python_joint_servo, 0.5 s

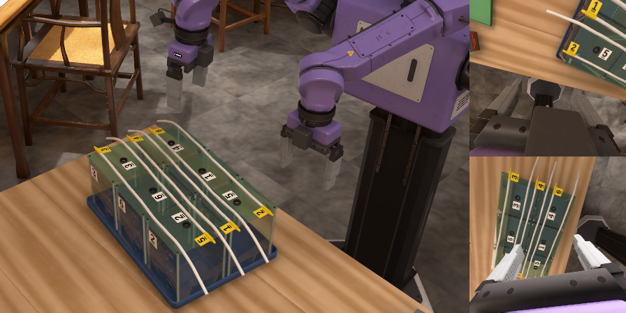R joints 142 17 30 72 114 100 67, 579 -226 316, 0 -8 -100, -97 -26 2, 94. L joints 144 -4 27 83 7 -76 52, 533 61 236, 0 0 -100, 0 -100 0, 94. Torso joints 728. Camera 1385 564 966, -63 -51 -59, -66 75 5
right.servo_j([2.487, 0.298, 0.521, 1.253, 1.995, 1.737, 1.162])
right.gripper.move(0.094)
left.servo_j([2.521, -0.062, 0.473, 1.442, 0.125, -1.325, 0.906])
left.gripper.move(0.094)
torso.move(0.728)

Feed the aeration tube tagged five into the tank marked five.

right.servo_j([2.301, 0.327, 0.732, 1.089, 1.777, 1.817, 0.148])
left.servo_j([2.522, -0.061, 0.473, 1.441, 0.126, -1.328, 0.906])
